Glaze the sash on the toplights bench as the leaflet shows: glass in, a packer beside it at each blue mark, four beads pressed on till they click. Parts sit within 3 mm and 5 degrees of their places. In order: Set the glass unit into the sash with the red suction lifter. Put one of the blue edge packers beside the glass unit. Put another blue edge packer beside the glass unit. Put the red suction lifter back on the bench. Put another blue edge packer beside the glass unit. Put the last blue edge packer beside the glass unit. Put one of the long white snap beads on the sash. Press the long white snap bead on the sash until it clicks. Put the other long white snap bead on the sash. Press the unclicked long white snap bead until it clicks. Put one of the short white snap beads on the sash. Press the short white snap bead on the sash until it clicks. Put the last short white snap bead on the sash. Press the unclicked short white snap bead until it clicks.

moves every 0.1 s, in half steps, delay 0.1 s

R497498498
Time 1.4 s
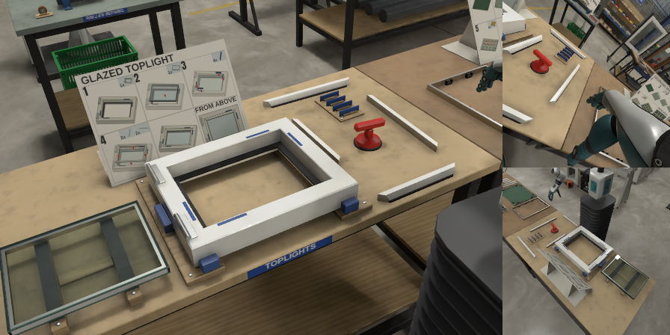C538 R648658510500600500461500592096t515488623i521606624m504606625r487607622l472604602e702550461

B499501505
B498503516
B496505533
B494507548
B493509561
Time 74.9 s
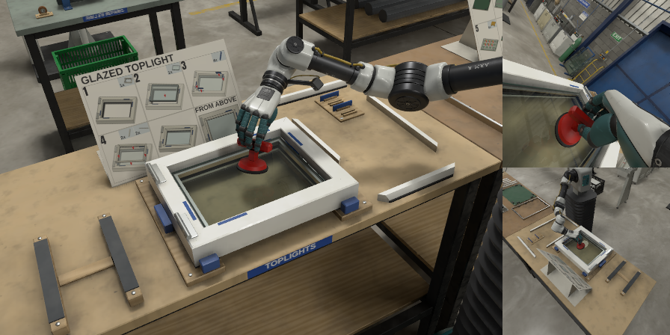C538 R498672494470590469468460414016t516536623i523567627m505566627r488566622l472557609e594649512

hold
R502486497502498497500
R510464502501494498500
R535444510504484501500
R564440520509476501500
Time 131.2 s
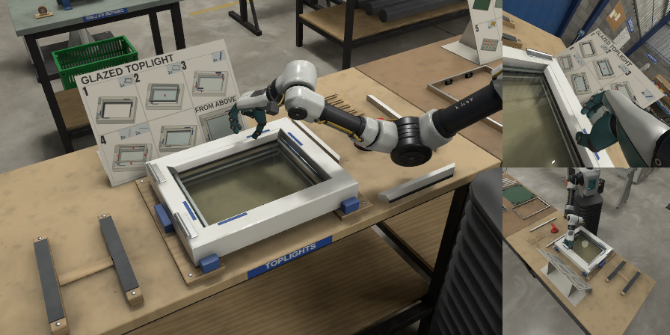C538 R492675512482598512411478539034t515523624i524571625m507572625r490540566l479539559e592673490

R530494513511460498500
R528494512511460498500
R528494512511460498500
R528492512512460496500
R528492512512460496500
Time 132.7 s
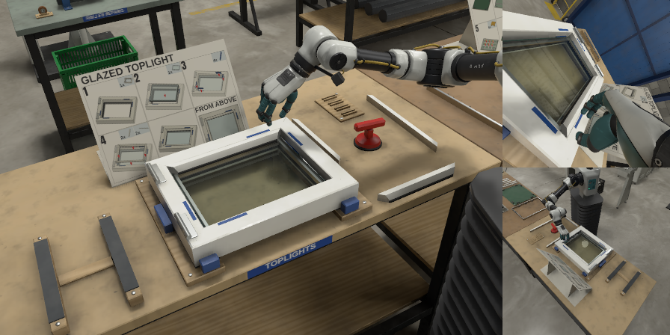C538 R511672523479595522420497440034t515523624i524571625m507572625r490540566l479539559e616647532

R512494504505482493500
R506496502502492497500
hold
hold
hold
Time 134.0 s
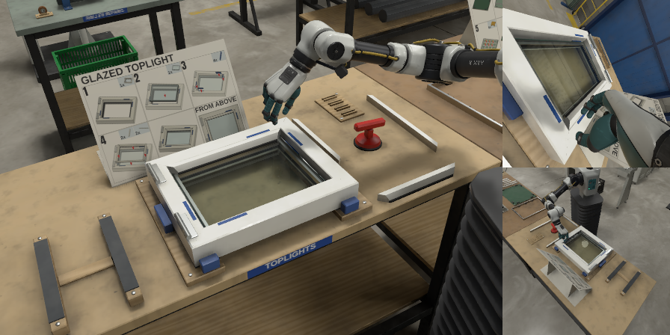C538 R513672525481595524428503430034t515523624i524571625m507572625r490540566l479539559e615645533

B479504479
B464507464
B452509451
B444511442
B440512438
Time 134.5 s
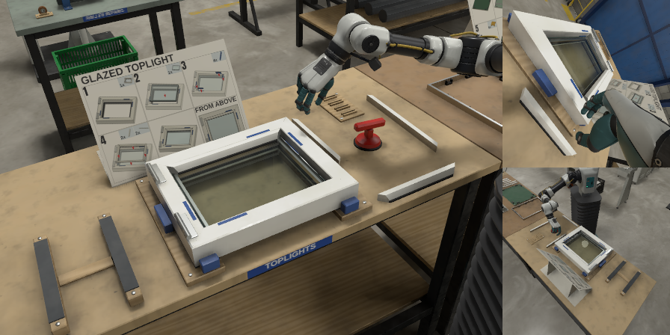C538 R542672538484595526421503439034t515523624i524571625m507572625r490540566l479539559e641642536

B440513438
B444512442
B452510450
B463507462
B478504477
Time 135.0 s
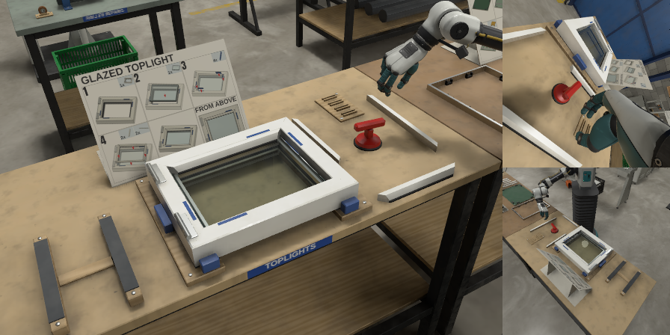C538 R599671552489595529410503456034t515523624i524571625m507572625r490540566l479539559e693645530

hold
hold
hold
hold
hold
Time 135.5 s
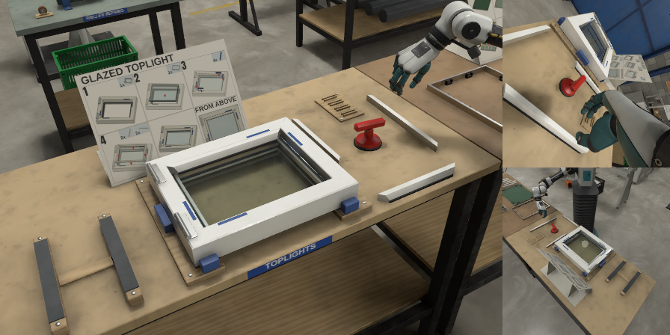C538 R604672554490595529409503458034t515523624i524571625m507572625r490540566l479539559e703646527

hold
hold
hold
hold
hold
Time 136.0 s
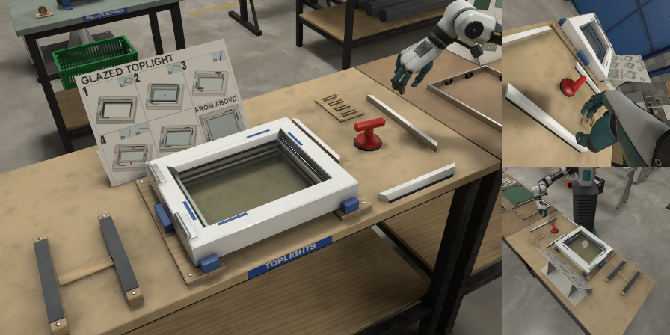C538 R605672554490595529409503458034t515523624i524571625m507572625r490540566l479539559e704645528

hold
hold
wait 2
R501518498
R503540500
R504566501
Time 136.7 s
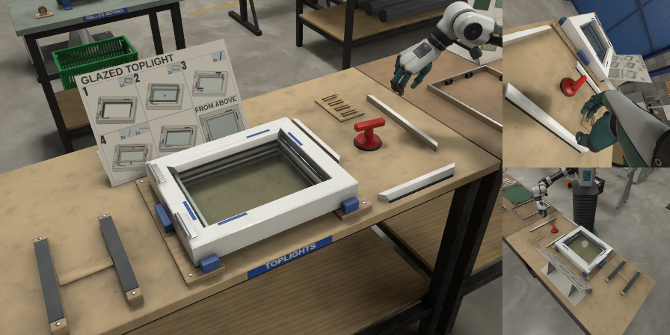C538 R605674554490595529409503458034t515523624i524571625m507572625r490540566l479539559e704645527

R504576501503502500500
R503578500
R502568501t500504500i500496500m500495500
R500552503500500500500t501505499i499498500m500498500
R499544504t500503500i500497500m500496500
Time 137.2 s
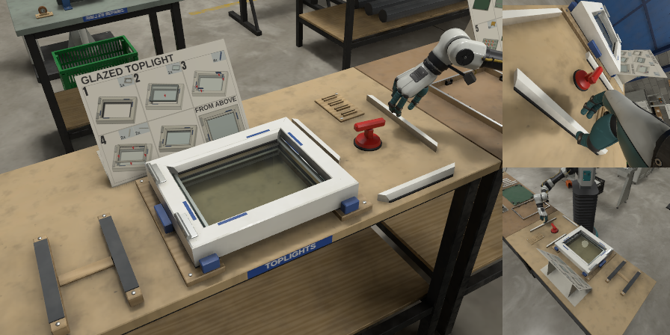C538 R606692555491595530409504459031t515524624i524570625m507570625r490540566l479539559e704654523

R499534504t501505499
R499526502t500503500i500496500m500495500
R500512500t500503500i500495500m500495500
R500504497t500502501i500495500m500495500
Rt500503500i500495500m500495500
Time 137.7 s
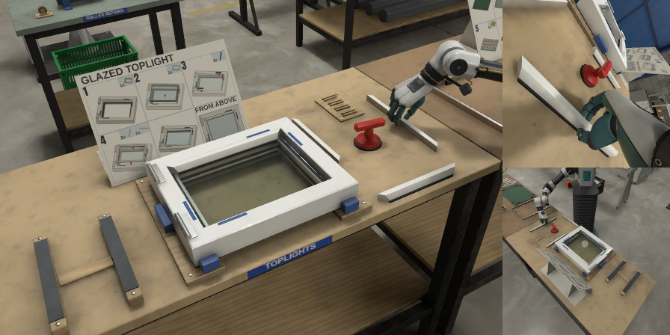C538 R605700556491595530409504459020t515530624i524565625m507564625r490540566l479539559e702659520

Rt500503500i500495500m500495500
R501496498t500505500i500495500m500495500
Rt500499500i500495500m499500500
Rt500505498i499498499m500498498
Rt501511496i499496498m500496497r500500497l500500498
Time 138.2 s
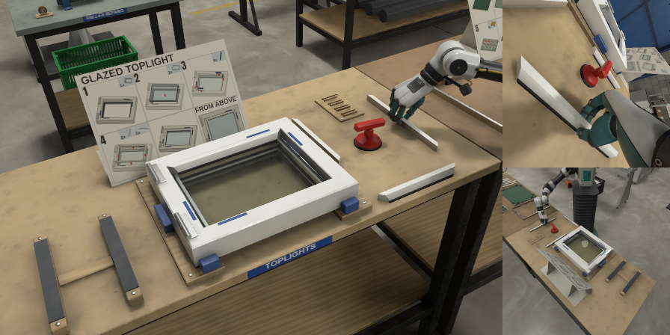C538 R605700556491595530409504459015t515530625i524559626m506560626r490540566l479539559e702659519

Rt501516495i499495497m500493497l501500497
hold
Rt501513496i499494498r500500497l501501497
hold
Rr500500497l500500498
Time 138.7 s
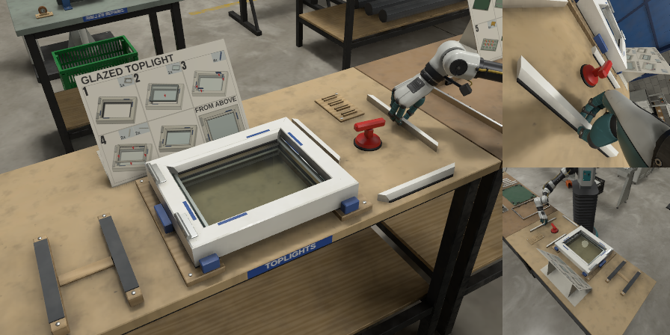C538 R605700556491595530409504459012t515533624i524560625m507559625r490540562l479540556e702659519

R502486497r500500497l500500498
R502464497500496500500
R505448493500488500500r500501497l500501498
R509442487500474497500
R514446483500464497500
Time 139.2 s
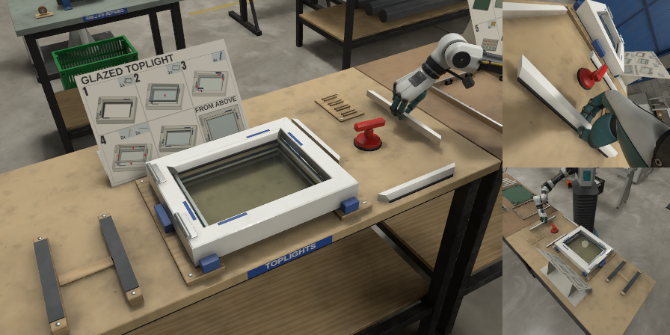C538 R606693555489595529411504454012t515533624i524560625m507559625r491541558l479540553e703656522

R515452481500458497500t502513496r499501499l500501498
R515456481500458497500
R515458481500458497500
R514458483501458498500t501513496r500501499
R515460481501458498500
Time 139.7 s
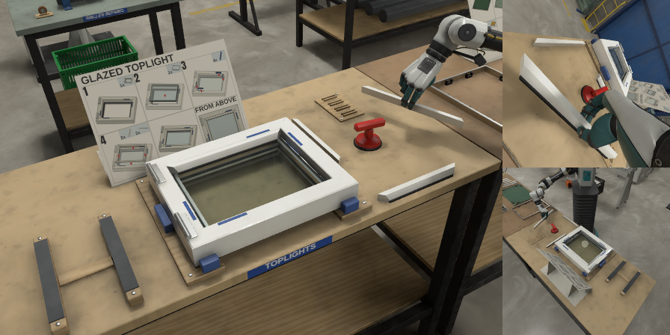C538 R609683551482595524432506427012t516532624i524560625m507559625r490542557l478542551e704646527

R515458481501458498500
R515458481501460498500
R515460481503460500500
R515462481504462501500
R513466485504466501500
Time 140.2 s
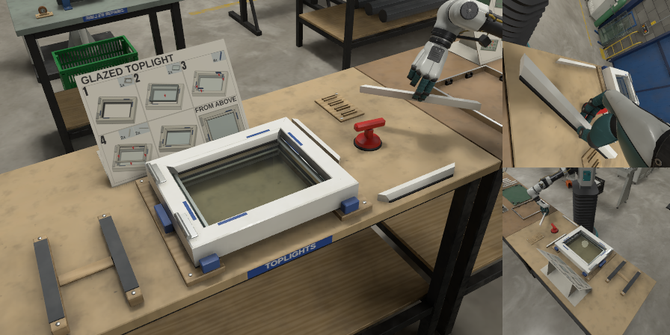C538 R612674547475595519462508408012t516532624i524560625m507559625r490542556l478542551e700643528

R511472488503472500500
R507482490501482498500
R505490493
hold
R501496498500500500500
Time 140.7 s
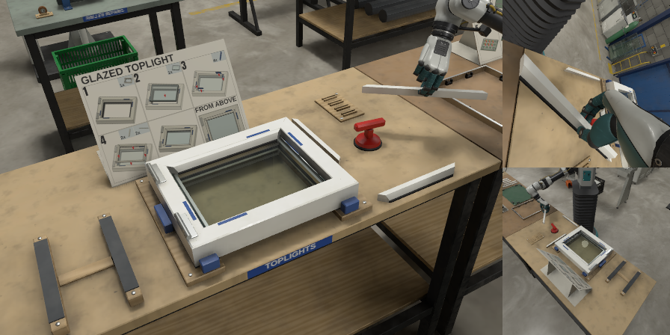C538 R614669545472595516478510403012t516532624i524560625m507559625r490542556l478542551e697642528

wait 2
B503500506
B507500518
B513500531
B518500543
B523500554
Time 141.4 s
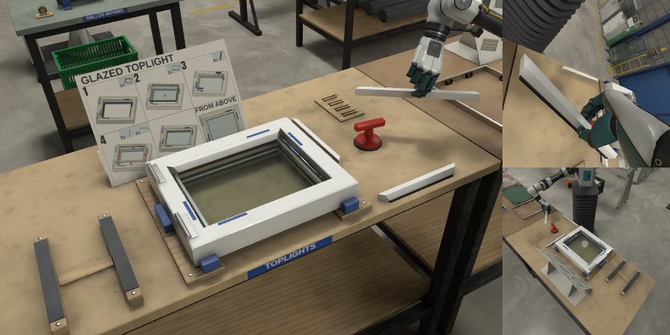C538 R606669542471595515482510402012t516532624i524560625m507559625r490542556l478542551e689642529

B527501564
B530501571
B532501576
B533502580
B533502581
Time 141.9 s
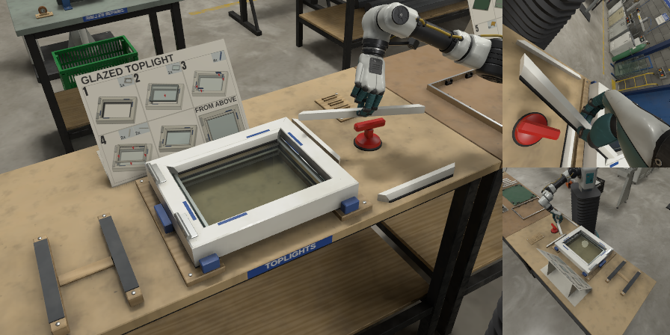C538 R562669519469595507505510401012t516532624i524560625m507559625r490542556l478542551e647642526

B533502580
B532501575
B530501570
B526501562
B521501551
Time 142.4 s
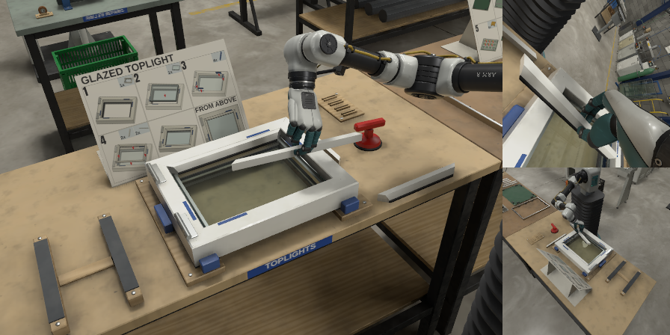C538 R519670480468595499532510406012t516532624i524560625m507559625r490542556l478542551e599642509

B517500540
B511500528
B506500515
hold
hold
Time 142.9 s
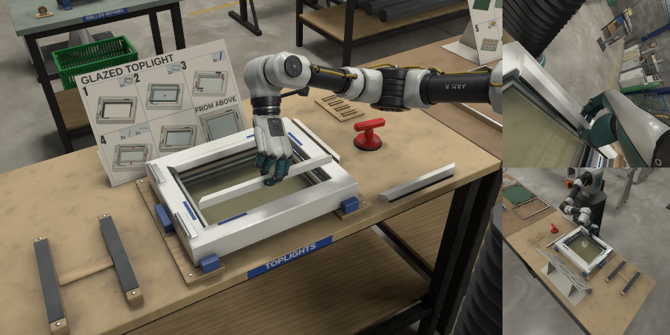C538 R504670457469595495544510411012t516532624i524560625m507559625r490542556l478542551e579642498

hold
hold
hold
hold
R503496500
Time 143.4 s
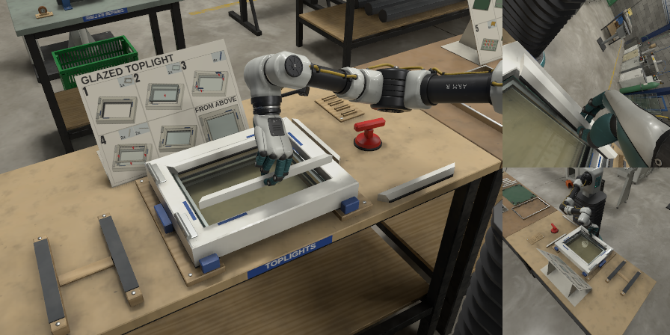C538 R504669458469595495544510411012t516532624i524560625m507559625r490542556l478542551e579642497

Rt500513496r500501500
hold
hold
R509516497502498497500
R515534496502494494500
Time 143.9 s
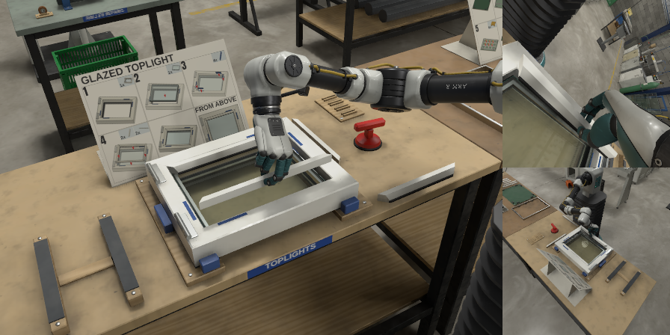C538 R504669458469595495544510411012t515532624i524560625m507559625r490543556l478542551e579642497

R515546496502494494500
R508538499
R504528498
R502514494
R498504489
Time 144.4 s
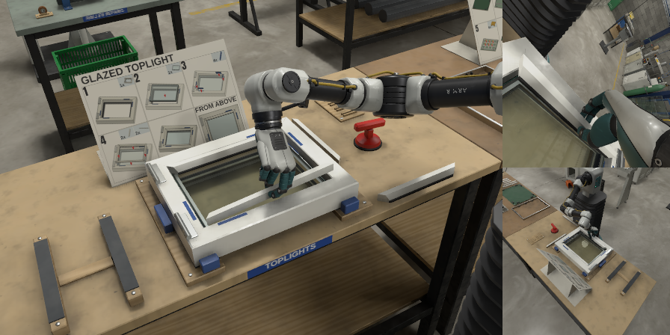C538 R506679458472596495547509412012t515532624i524559625m507559625r490543556l478542551e580646496

R496500488
R495498489
R497498493500500503500
R501498498499500504500
R504498501498500506500t500510497i499496499m499496498
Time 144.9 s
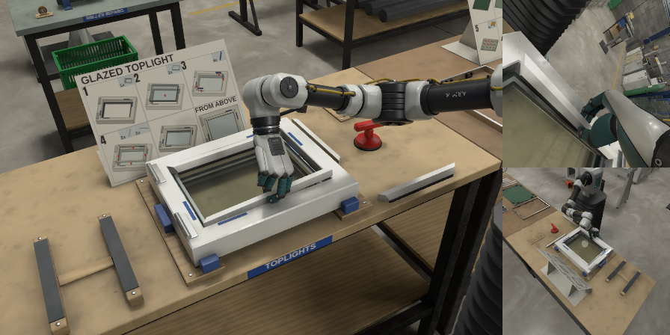C538 R505680455471596495547509412012t515532624i524560625m507559625r490543556l478542551e579649493

R504498501497500505500t500503499i500499499m500499499
R506500499497498505500t500499500i500501500m500501500
Rt500497500i500503500m501503500
R504498501t500497500i500505501m500504501
Rm500503500
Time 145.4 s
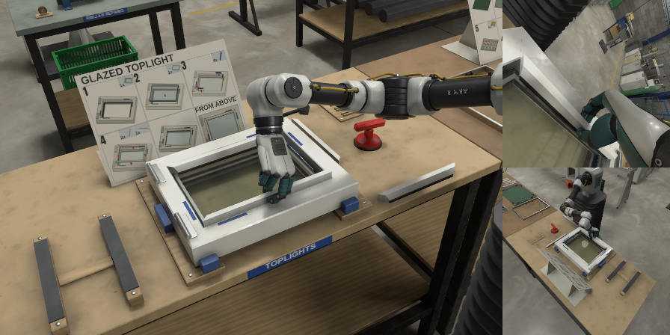C538 R505681456468594493547509412015t515530624i523560624m507560625r490543556l478542551e581647497

Rt500499500
Ri501504501
Rt500501500i501505501
hold
R500496500497502500500i501505501
R499492504492502497500i501505501
R496490512489500495500i501505501
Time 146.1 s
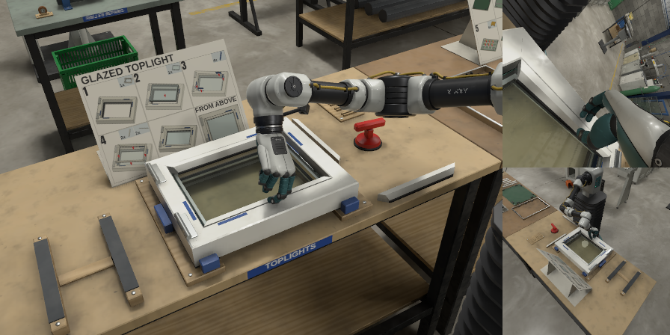C538 R505680456468594492547508412020t515529624i524564625m507563625r490543556l478542551e581646497

R491492520487500494500i501502500m500502500
R491500520489500495500t500499500i500499500r500500503l500499501
R495508514487500494500m500502500r500498506l500498505
R499512504491500496500m500502501r500498504l500498504
R502514497i499499500r500498506l501499506
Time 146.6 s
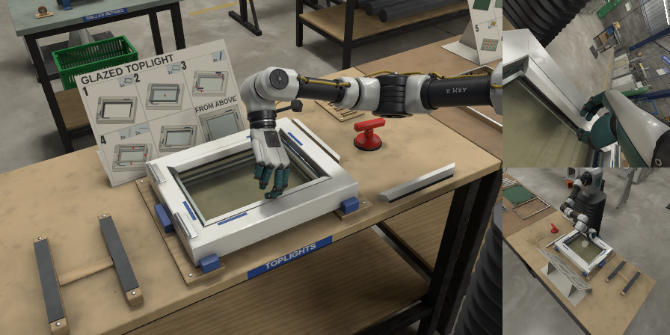C538 R503680460473594481547496412022t515529624i524566626m507565625r490542560l478540553e580645496

R503522495500500500500r500498503
R503528495r500499503
R500532497
R498532499i501504502
R496532502
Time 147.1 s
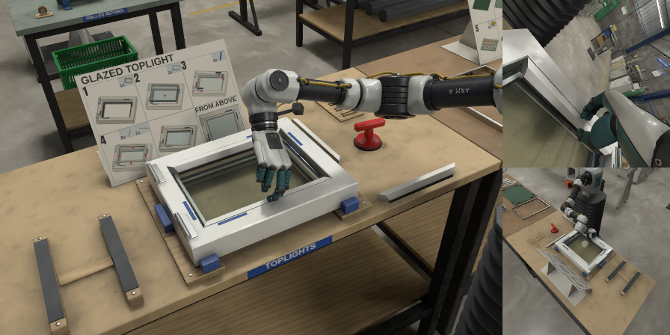C538 R504681458473594479547494412020t515528624i522561623m507566625r490540564l479540558e580646495

R494532501i502507503
Ri503508503
R494532501i503509504
Ri504509504
R497530500i504510504
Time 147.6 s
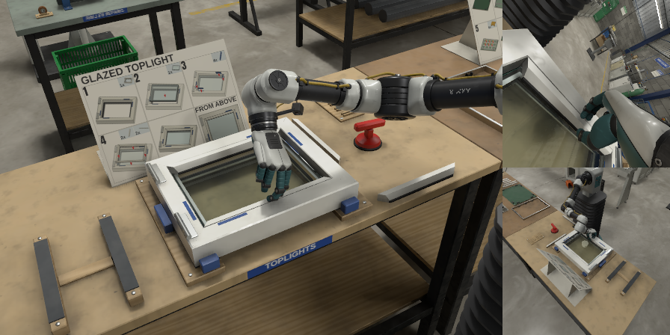C538 R504681459473594479547493412021t515528624i522562624m507566625r490540564l479540558e579646495

R497514500i504511504
R501496498
R517476490510496502500i504511503
R543462476517490504500t500494500i504516501m500505500r500500501l500500501
R576462465524484504500i500507499m500506500
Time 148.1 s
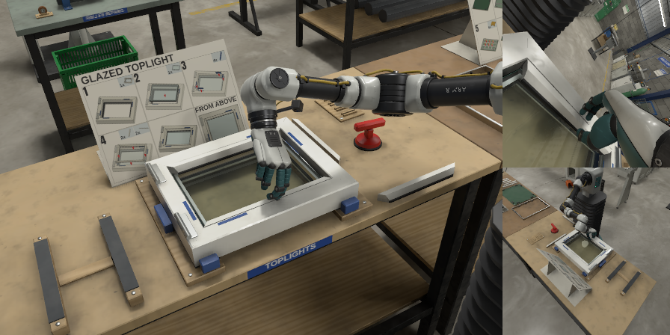C538 R505679458474595482548497413026t515528624i526572628m507566625r490540564l479540558e580645497

R599476459523480502500i497499498r500500501
R605488458516476491500i497495499r500500501
R600492462507474483500i498495499
R586494467498476479500
R570496473492480477500
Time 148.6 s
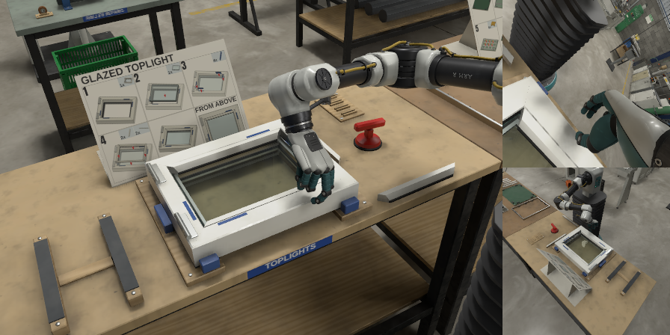C538 R528675449481598491564505423035t515522624i524572626m507572626r490540566l479540559e587632508

R554496479489484480500
R537496485491488484500
R520496492
R508496496498498496500
hold
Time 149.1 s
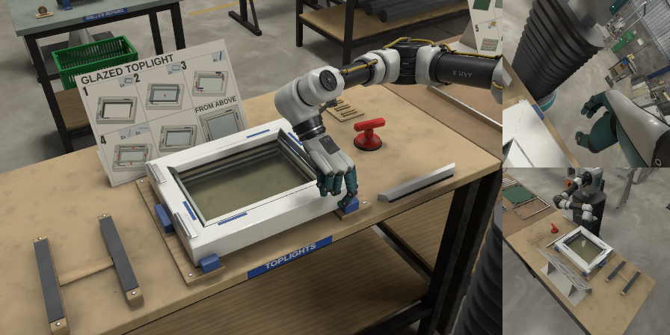C538 R539675445494598484572492430035t515522624i524571625m507572626r490540566l479540559e588630509

hold
hold
B497501496
B487503484
B473507467
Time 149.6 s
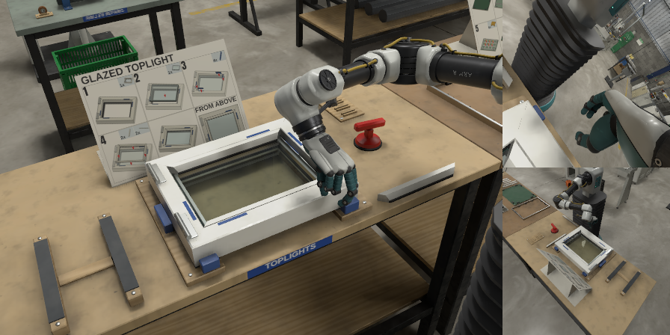C538 R539675446495598483571492430035t515522624i524571625m507572626r490540566l479540559e589630509

B461511451
R517492504 B452514438
B447515432
B447515432
B450514437
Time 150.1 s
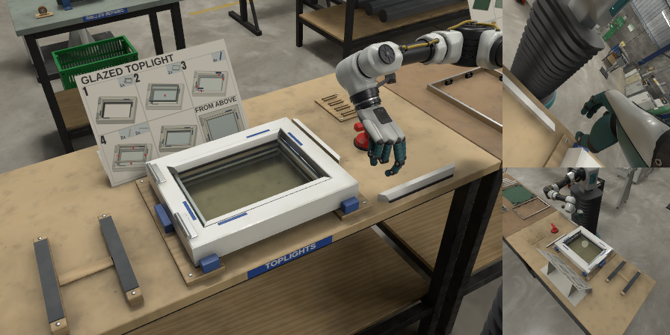C538 R574674472491598485556492418035t515522624i524571625m507572626r490540566l479540559e629628523

B460511449
B472508463
B487504482
hold
hold
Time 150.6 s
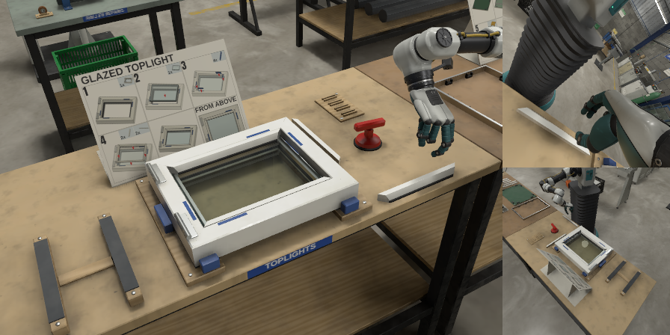C538 R601674485489598486544492411035t515522624i524571625m507572626r490540566l479540559e667632528

hold
hold
hold
hold
hold
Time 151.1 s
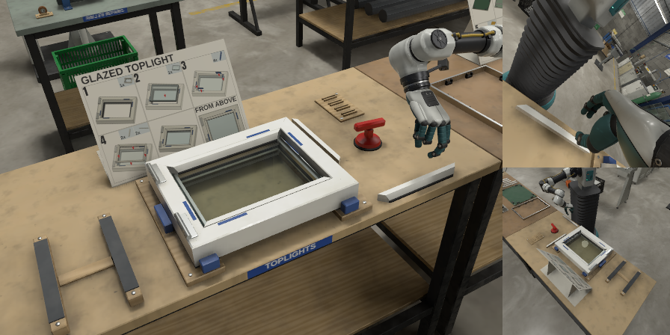C538 R599675485489598486544492411035t515522624i524571625m507572626r490540566l479540559e667630528

hold
hold
hold
hold
R501514498
R502536501
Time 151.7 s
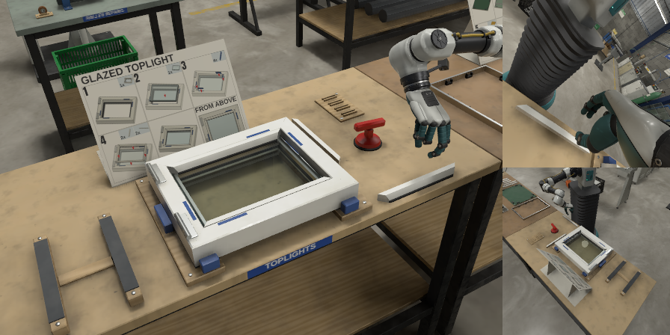C538 R599675485489598486544492411035t515522624i524571625m507572626r490540566l479540559e667630528

R500560503
R500570503
R499566502
R498556499500500500500t500504500i500496500m500496500
R500546497t500503500i500498500m500498500
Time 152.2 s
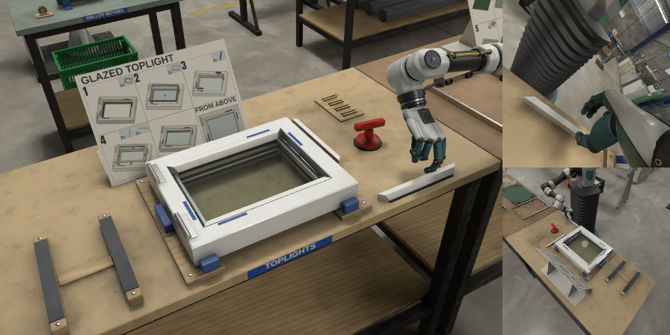C538 R599689486490598486544492411035t515522624i524571625m507572626r490540566l479540559e668641525

R501540496t500503500i500497500m500496500
R499530494t500503499i500498499m500497499
R499522494t500507499i499495499m500495499r500500497l500500498
R500512497t500503500i500495500m500495500r499500500l500500501
Ri500497501r500500501
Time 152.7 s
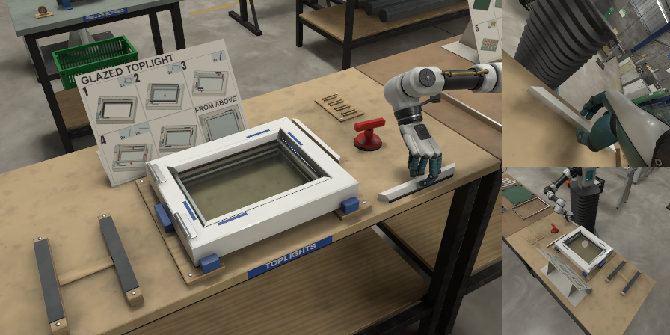C538 R599698485490598485544491411024t515528623i524567625m507567625r490540565l479540559e668651521

Rt500501501i501497501m500496501
R501498498i500502500m500495500
Rt500503501m500494500
Rt500504500m500494500
Rt499500500i500499500m500499500
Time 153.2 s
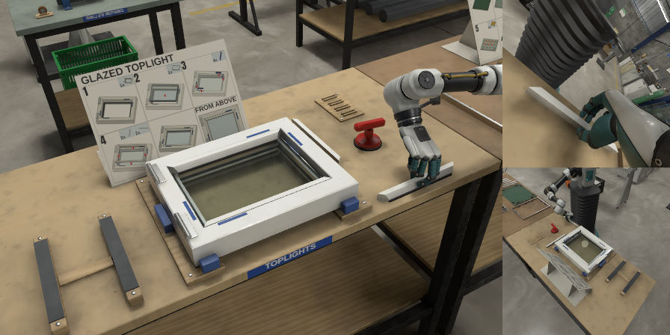C538 R599699485490598486544492411017t515530624i524565625m507560626r490540566l478539560e668651520

Rt500506498i500496499m499497498r500500499l500500499
Rt501511497i499494499m499495497r500500497l500500497
Rt501515495i499493498m499493496l501500497
Rt501513496r500500497
Rt501513496m500491496r500500497l501501498
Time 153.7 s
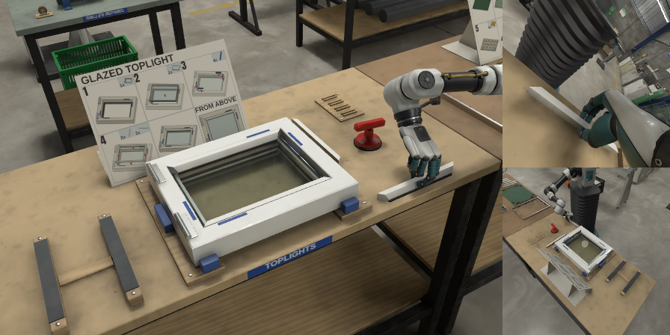C538 R599699485490598485544492411013t515533624i523561624m506560626r490540564l478540558e668651520

Rr500500497l501500498
R500486497r500500497l500500498
R497468498500502500500r500500497l500500498
R486442500500510500500
R469420505500520500500r500501497l500501498
